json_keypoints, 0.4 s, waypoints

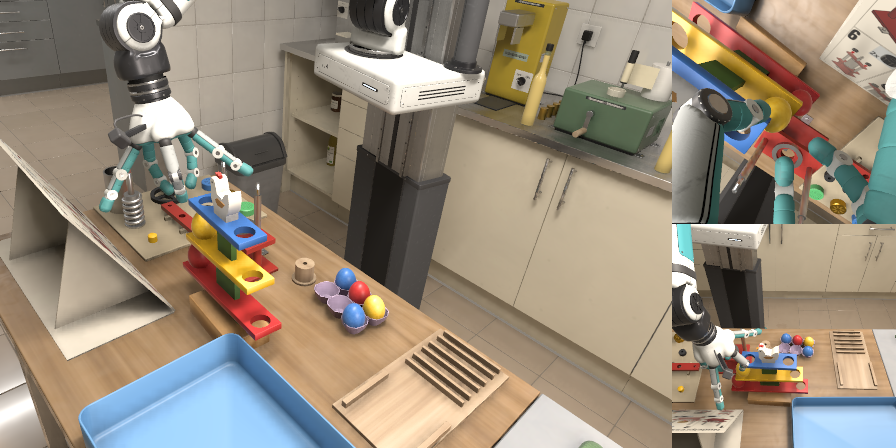R 644 252 248, -14 21 -97, -25 -95 -17, 46, tips 0 -31 146, 112 -37 129, 18 25 146, -18 25 146, -111 -36 131. Base. Camera 876 994 657, -52 -68 -52, -83 56 9
{"arm": {"points": [661.4, 226.6, 363.9, 652.5, 283.8, 253.7, 636.0, 220.8, 242.2], "thumb": [0.0, -31.4, 146.4], "index": [112.4, -36.5, 129.4], "middle": [18.1, 24.9, 146.4], "ring": [-17.8, 25.2, 146.3], "little": [-111.1, -36.0, 130.9]}, "base": [0.0, 0.0, 0.000]}

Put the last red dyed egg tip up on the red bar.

{"arm": {"points": [610.8, 233.6, 398.4, 597.6, 297.2, 292.1, 612.1, 235.0, 273.9], "thumb": [0.0, -31.3, 146.4], "index": [112.4, -36.6, 129.3], "middle": [17.9, 24.8, 146.3], "ring": [-17.8, 25.4, 146.3], "little": [-113.6, -36.8, 128.3]}, "base": [-0.2, 0.1, 0.000]}
